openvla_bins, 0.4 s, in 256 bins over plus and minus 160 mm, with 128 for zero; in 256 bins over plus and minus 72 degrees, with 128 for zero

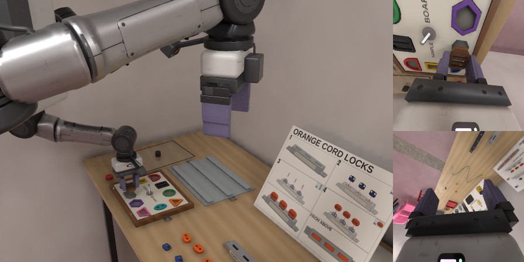R 48 -25 590, 2 91 41, 36 -39 85, 94. L -234 185 1359, 2 91 41, -89 20 -40, 36. Base. Camera 778, -2 -91 -41

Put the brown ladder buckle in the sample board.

128 128 128 128 128 128 255 126 140 132 128 125 127 84 128 128 128
